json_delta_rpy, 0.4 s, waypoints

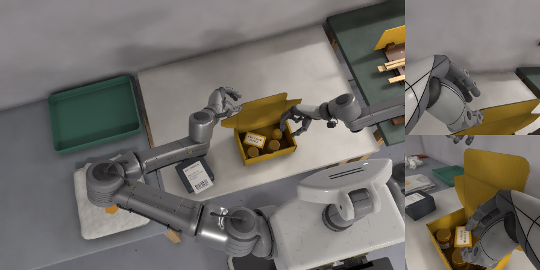R 447 -80 166, -28 52 -81, 81 58 10, 27, tips 15 29 134, 26 72 136, 6 72 135, -11 43 71. L 551 94 309, 0 -71 -71, -100 0 0, 23, tips 15 -31 134, 26 -70 135, 6 -70 135, -11 -43 72. Base. Camera -37 299 1561, 37 -4 -93, -26 -96 -6

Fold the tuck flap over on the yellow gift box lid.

{"right": {"position": {"x": 31.2, "y": -56.1, "z": 68.7}, "rotation": {"roll": 2.3, "pitch": 3.4, "yaw": -12.8}, "grip": 0.21, "thumb": {"thumb_x": 0.2, "thumb_y": 5.2, "thumb_z": -1.5}, "index": {"index_x": 0.0, "index_y": -2.8, "index_z": -0.6}, "middle": {"middle_x": 0.0, "middle_y": -2.7, "middle_z": -1.0}, "ring": {"ring_x": 0.0, "ring_y": 0.0, "ring_z": -1.0}}, "left": {"position": {"x": 0.2, "y": 0.0, "z": -0.2}, "thumb": {"thumb_x": -0.2, "thumb_y": 0.1, "thumb_z": 0.0}, "middle": {"middle_x": 0.0, "middle_y": -0.1, "middle_z": 0.1}, "ring": {"ring_x": 0.0, "ring_y": 0.0, "ring_z": 0.2}}, "base": {"forward": -0.1, "left": 0.0, "turn_left": 0.0}}
